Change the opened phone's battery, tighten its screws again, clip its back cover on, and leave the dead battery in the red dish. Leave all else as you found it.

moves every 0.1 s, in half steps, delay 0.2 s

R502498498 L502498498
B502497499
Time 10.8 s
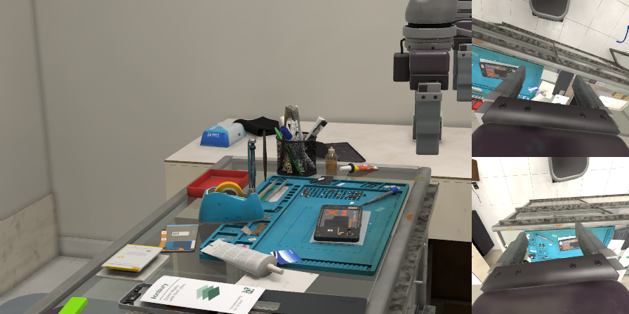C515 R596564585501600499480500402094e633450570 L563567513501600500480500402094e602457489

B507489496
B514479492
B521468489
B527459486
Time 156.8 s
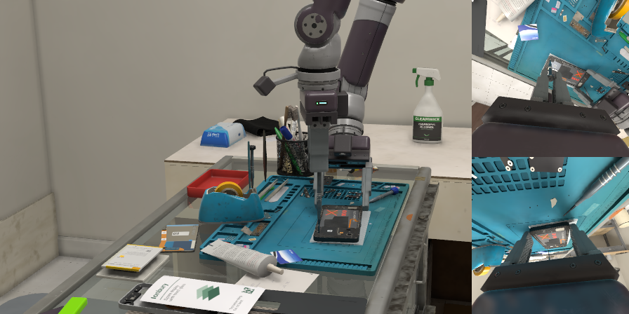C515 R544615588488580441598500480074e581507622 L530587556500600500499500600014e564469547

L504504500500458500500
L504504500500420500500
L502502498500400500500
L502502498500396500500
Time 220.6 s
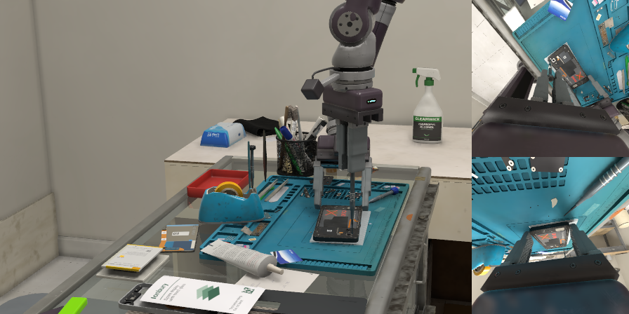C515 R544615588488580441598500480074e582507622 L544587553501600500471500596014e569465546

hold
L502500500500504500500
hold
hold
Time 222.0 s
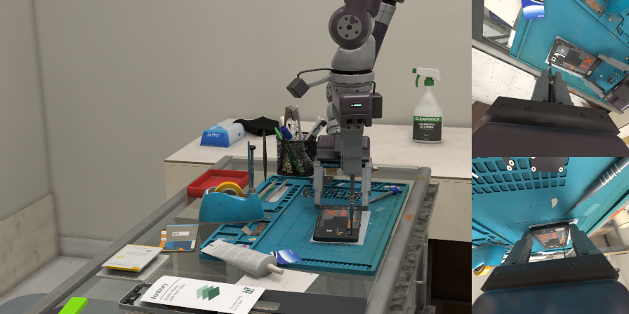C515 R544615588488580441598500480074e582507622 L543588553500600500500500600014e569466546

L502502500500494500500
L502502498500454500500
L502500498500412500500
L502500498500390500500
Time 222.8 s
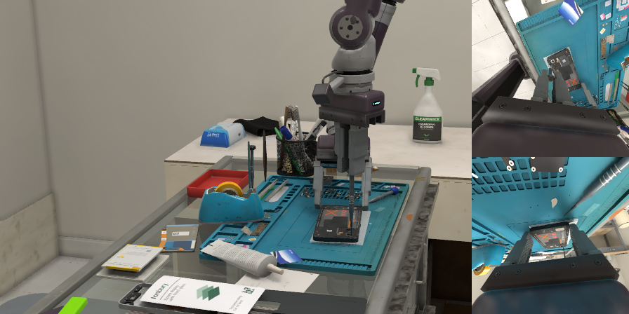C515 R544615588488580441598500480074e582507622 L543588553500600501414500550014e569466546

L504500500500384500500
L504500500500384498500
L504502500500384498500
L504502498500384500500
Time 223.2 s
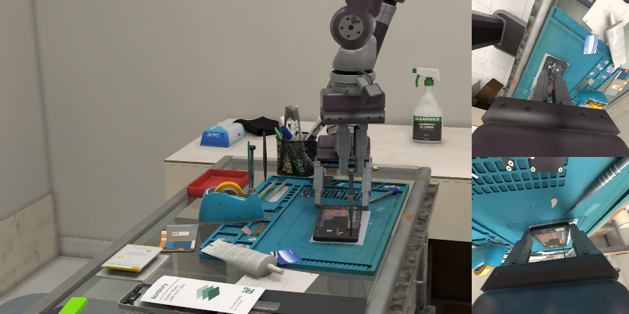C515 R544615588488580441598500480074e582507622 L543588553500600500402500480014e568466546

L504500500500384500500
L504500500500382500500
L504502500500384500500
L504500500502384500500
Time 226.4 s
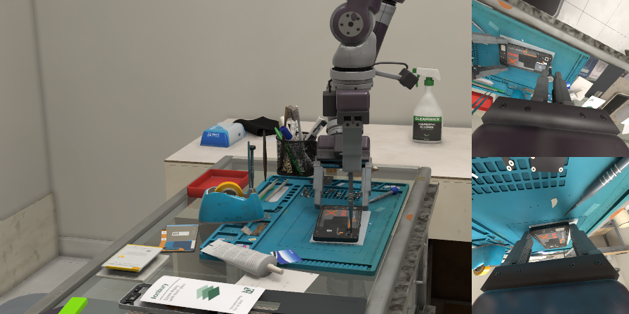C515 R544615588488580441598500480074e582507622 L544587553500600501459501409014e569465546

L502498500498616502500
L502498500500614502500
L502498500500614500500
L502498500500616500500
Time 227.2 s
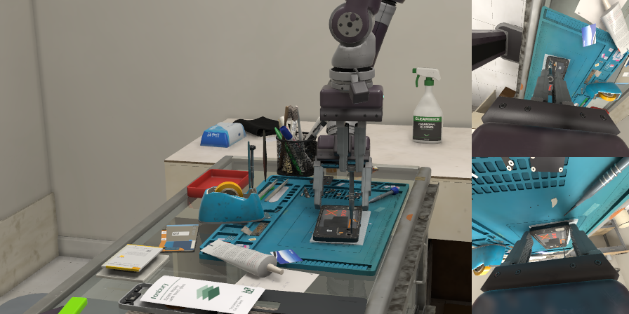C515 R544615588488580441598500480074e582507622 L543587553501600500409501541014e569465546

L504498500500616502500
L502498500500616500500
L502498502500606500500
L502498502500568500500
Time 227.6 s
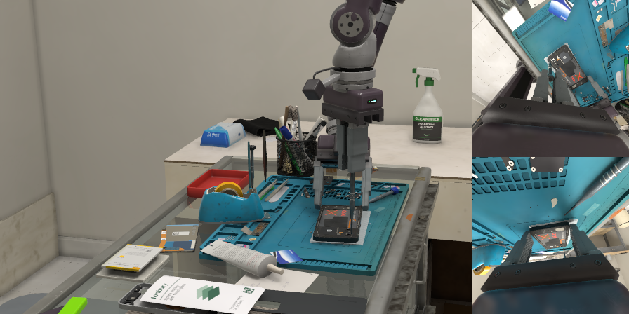C515 R544615588488580441598500480074e582507622 L544587553500600500470500595014e569465546

hold
L504500500500504500500
hold
hold
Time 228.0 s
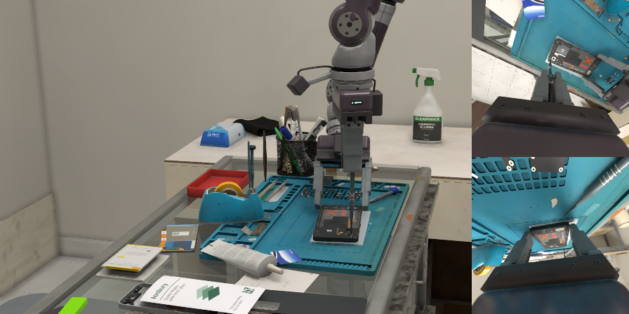C515 R544615588488580441598500480074e582507622 L544587553500600500499500600014e569465546

L502498500
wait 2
L502502500500502500500
L502506500500494500500
L500504500500454500500
L500500500500412500500
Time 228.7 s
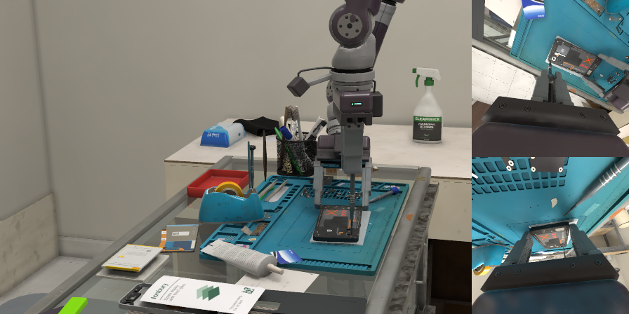C515 R544615588488580441598500480074e582507622 L544588553501600500498500600014e569466546

L502500500500390502500
L502500500500384502500
L502500500500384500500
L502500500500384500500
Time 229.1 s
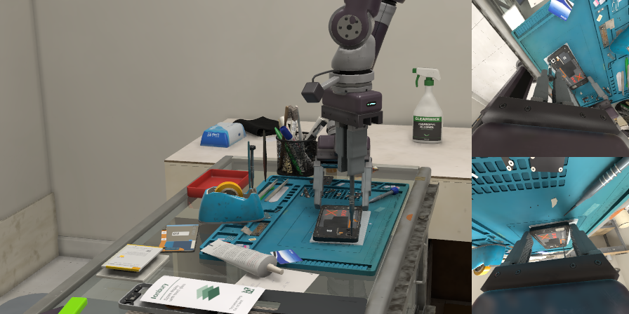C515 R544615588488580441598500480074e582507622 L543588553500600500433500574014e569466546

L502500498500384500500
L502500498500384500500
L502500498500384500500
L502500500500384500500
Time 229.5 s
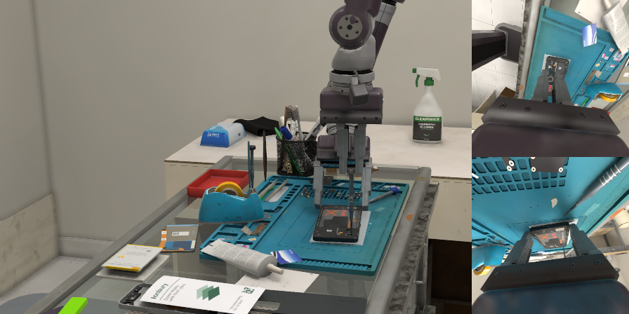C515 R544615588488580441598500480074e582507622 L543588553500600500400500500014e568466546

L502500500500384500500
L502500500500384500500
L502500500500384500500
L504500500500384500500
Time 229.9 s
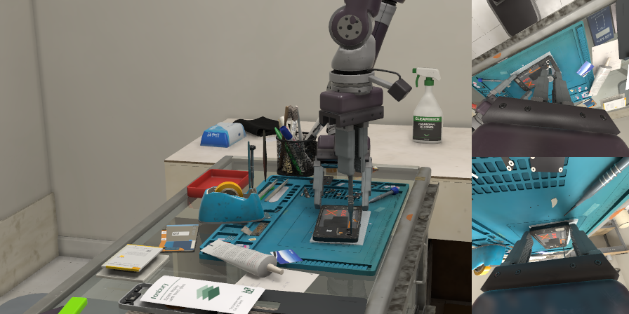C515 R544615588488580441598500480074e582507622 L544588553501600500432501426014e568466546

L504500500500386502500
L504500500500384502500
L502500500500384500500
L502500500500386500500
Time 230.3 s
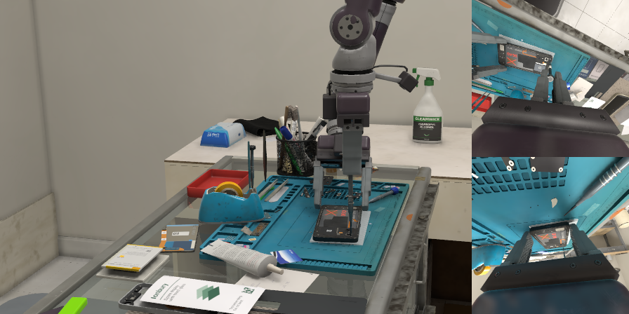C515 R544615588488580441598500480074e582507622 L544588553500600500510500401014e569465546

L502500500500384500500
L502500500500386500500
L502500500500384500500
L504500500500384502500
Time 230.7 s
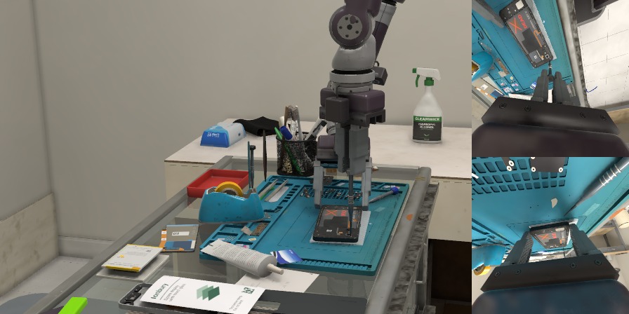C515 R544615588488580441598500480074e582507622 L544588553501600500580499440014e568466546

L504500500500384502500
L502500500500386500500
L502500500500384500500
L502500500500392500500
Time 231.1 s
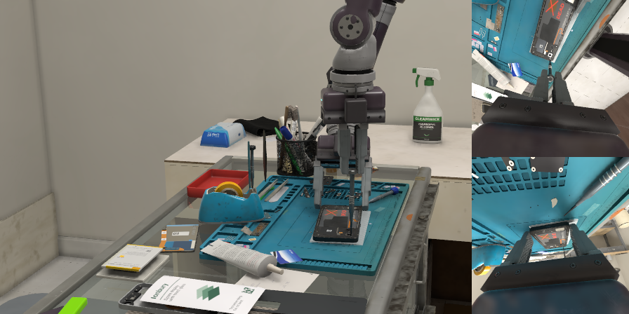C515 R544615588488580441598500480074e582507622 L544588553501600500598499519014e568466546

L502494500500432502500
L502490500500480502500
L502492500500542500500
L504496500500588500500
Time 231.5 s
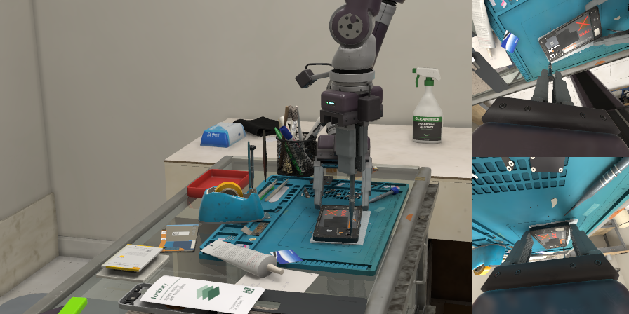C515 R544615588488580441598500480074e582507622 L544587553500600500579500562014e569465546

L504498500500612500500
L504498500500616500500
L502498500500614500500
L502498500500614500500
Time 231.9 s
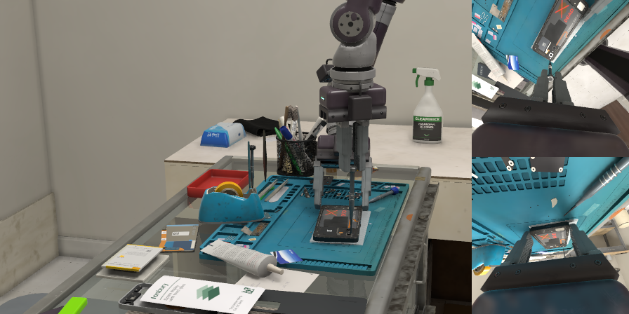C515 R544615588488580441598500480074e582507622 L544586553500600500600500498014e569465546

L502498498500614500500
L502498498500614500500
L502498500500614500500
L502498500500616500500
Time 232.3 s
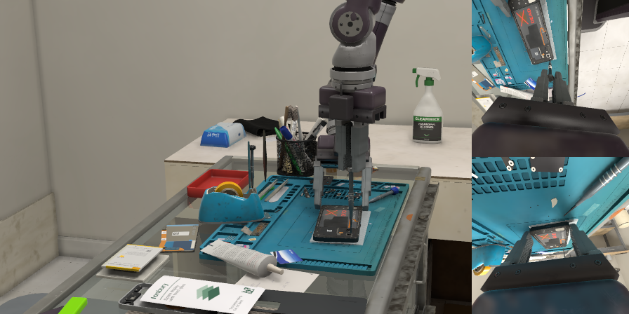C515 R544615588488580441598500480074e582507622 L544587553500600500566500425014e569465546

L502498500500614500500
L502498500500614502500
L502498500500616502500
L502498500500616500500
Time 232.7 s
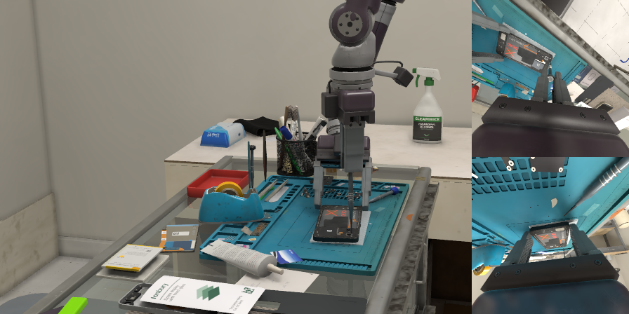C515 R544615588488580441598500480074e582507622 L544586553500600500489500401014e569465546

L502498500500616500500
L502498500500616502500
L502498500500616502500
L502498502498614500500
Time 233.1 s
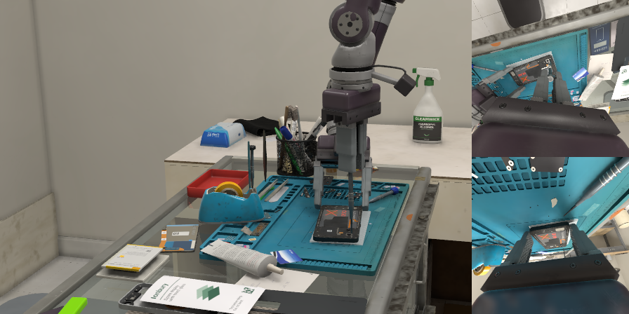C515 R544615588488580441598500480074e582507622 L543586553500600501419501442014e570465545

L502498502498614500500
L502498500500614502500
L502498500502616502500
L504498500500616500500
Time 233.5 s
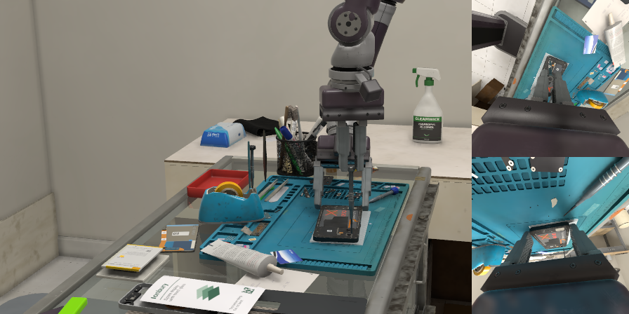C515 R544615588488580441598500480074e582507622 L543586553500600500402500521014e570465546

L504498500500616500500
L502498502500614502500
L502498502500614502500
L504498500500608500500
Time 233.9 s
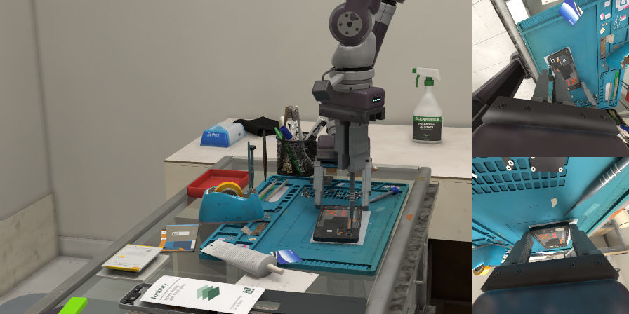C515 R544615588488580441598500480074e582507622 L543586553500600500450500587014e570465546

L504500500500570500500
hold
L502500500500504500500
hold
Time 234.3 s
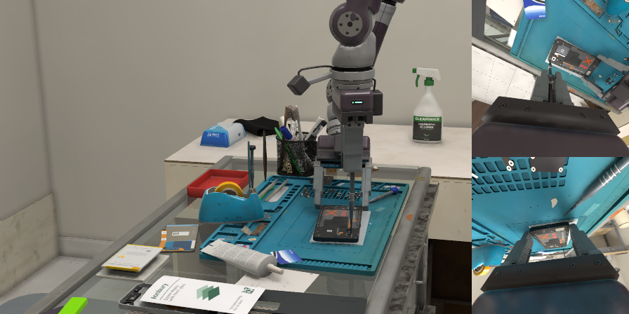C515 R544615588488580441598500480074e582507622 L544587553500600500500500600014e570465546

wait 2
L504500500
L506502501
L504504502
L504504502
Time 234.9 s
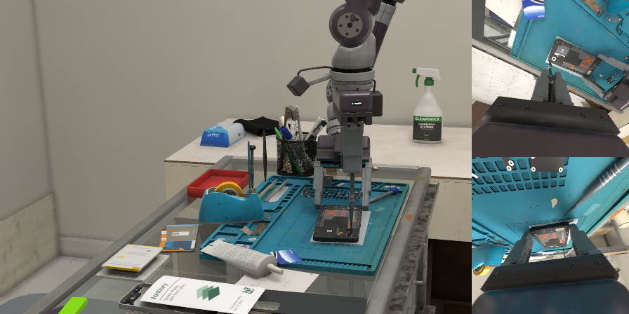C515 R544615588488580441598500480074e582507622 L544587553500600500500500600014e569465546

L502502500
hold
hold
hold
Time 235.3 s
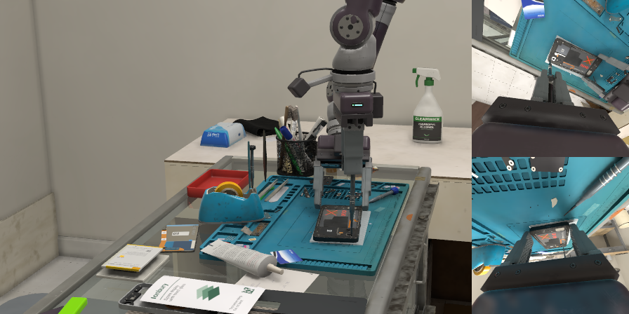C515 R544615588488580441598500480074e582507622 L544588553500600500500500600014e569466546

L502500500500494500500
L502500500500454500500
L502500500500412500500
L502500500500390500500
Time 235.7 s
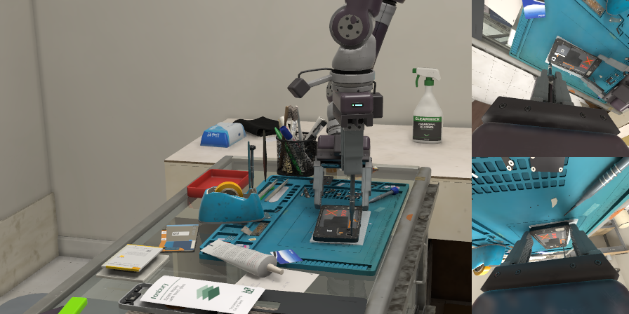C515 R544615588488580441598500480074e582507622 L544588553500600500479500598014e569466546

L502500500500384500500
L502500498500384500500
L502500498500384500500
L502500498500382500500
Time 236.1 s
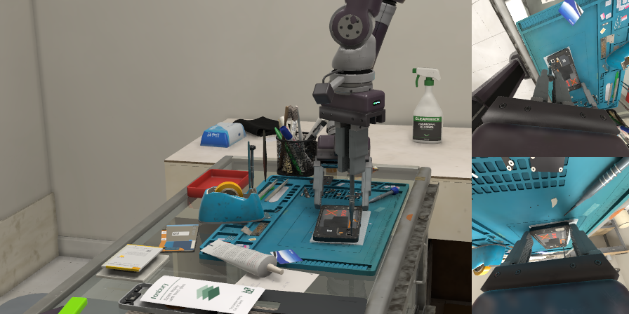C515 R544615588488580441598500480074e582507622 L544588553500600501420500560014e569466546

L502500500500384500500
L502500500500384500500
L502500500500384498500
L504500498500384498500
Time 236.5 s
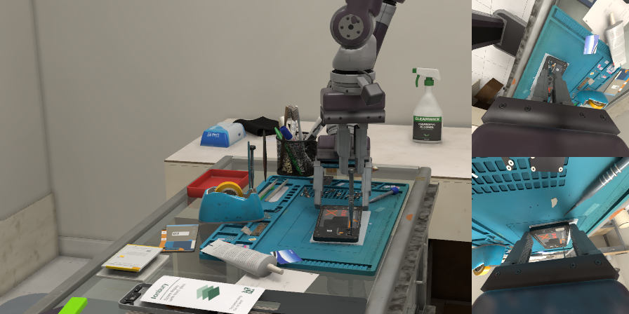C515 R544615588488580441598500480074e582507622 L544588553500600500402500480014e569466546

L504500498500384500500
L504500500500384500500
L504500500500384500500
L502500500500386500500
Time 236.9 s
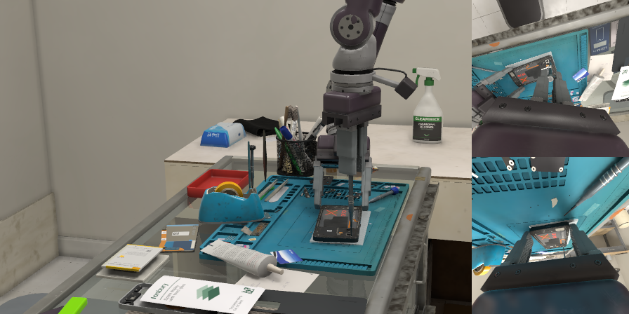C515 R544615588488580441598500480074e582507622 L544588553500600500450500414014e569465546

L502500500500384500500
L504500500500384500500
L504500500500384500500
L504500500500386500500
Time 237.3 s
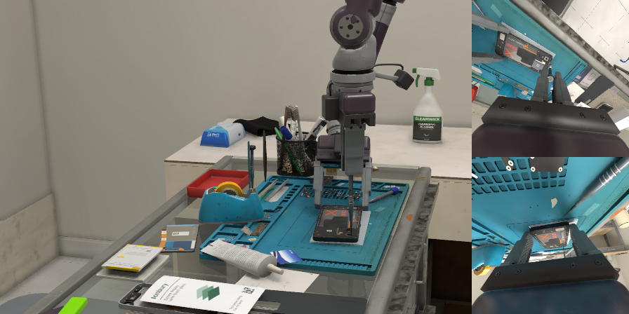C515 R544615588488580441598500480074e582507622 L544588553500600500530500405014e569465546

L502500500500386500500
L502500500500384500500
L502500500500384500500
L502500500500384500500
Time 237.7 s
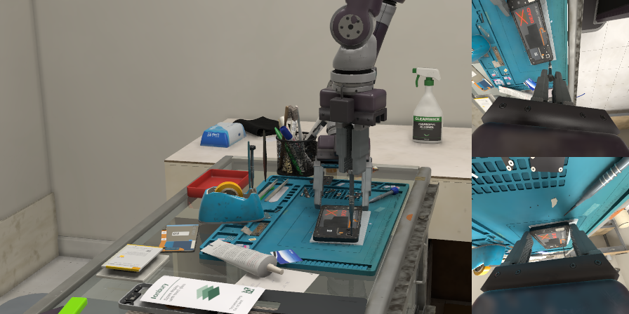C515 R544615588488580441598500480074e582507622 L544588553501600500591500458014e569466546

L502500500500386500500
L502500500500386500500
L504500500500392500500
L504496500500430502500
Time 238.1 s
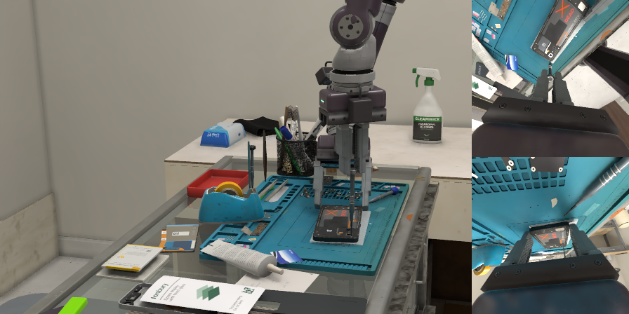C515 R544615588488580441598500480074e582507622 L544588553501600501592499539014e569466546

L502492500498480502500
L502492500498542500500
L502496500500588500500
L502498500500612500500
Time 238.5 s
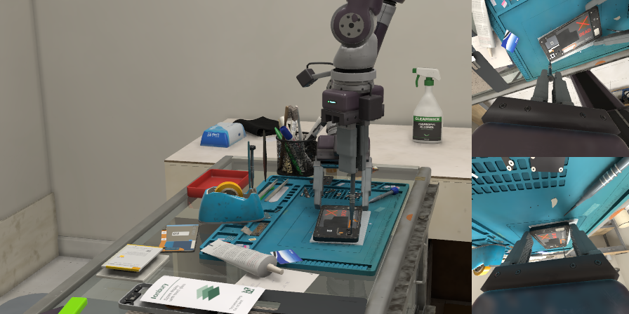C515 R544615588488580441598500480074e582507622 L544587553500600500583500555014e569465546

L504498500500614500500
L504498500500616500500
L502498500500614500500
L502498500500614500500
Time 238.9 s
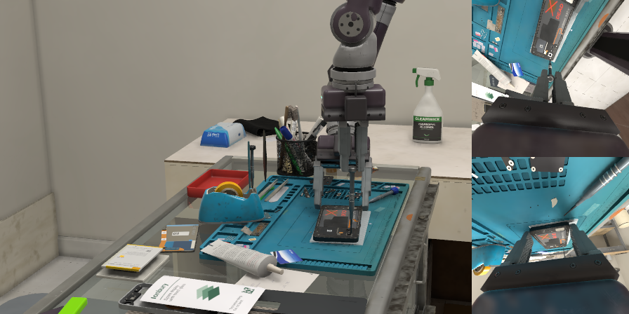C515 R544615588488580441598500480074e582507622 L544587553500600500597500477014e569465546

L502498500500614500500
L502498498500616500500
L502498498500616500500
L502498500500614500500
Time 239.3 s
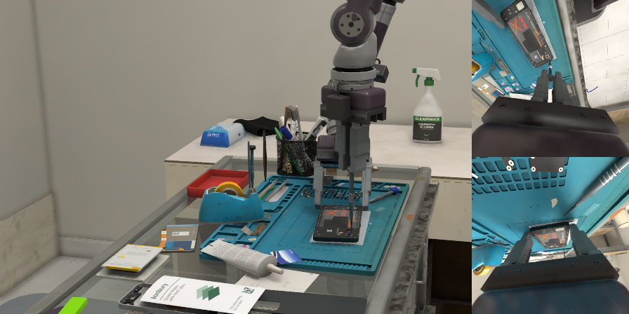C515 R544615588488580441598500480074e582507622 L544587553500600500548500413014e569465546

L502498500500616500500
L502498500500614500500
L502498500500614502500
L502498502500614502500
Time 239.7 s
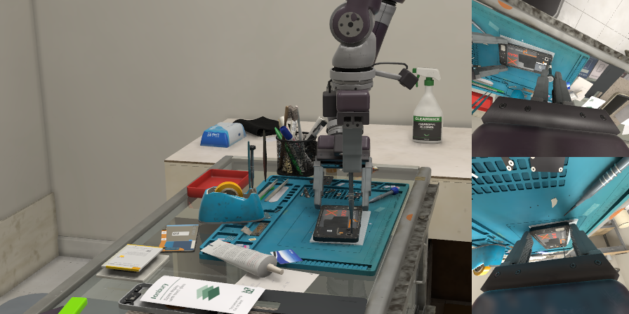C515 R544615588488580441598500480074e582507622 L544587553501600501468501405014e569465545

L502498502498616502500
L502498500498616500500
L502498500500616500500
L502498500500616500500
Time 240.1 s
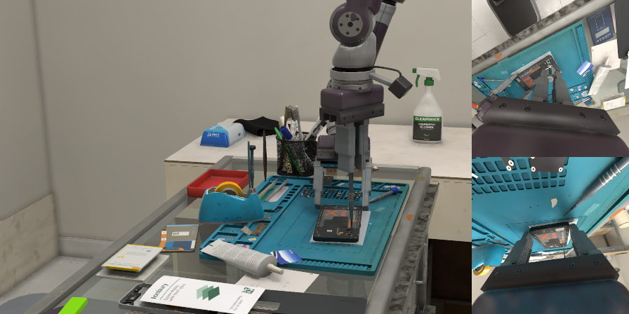C515 R544615588488580441598500480074e582507622 L544587553500600500408500460014e569465546

L502498500500614502500
L504498500500614502500
L504498500500614500500
L504498502500616500500
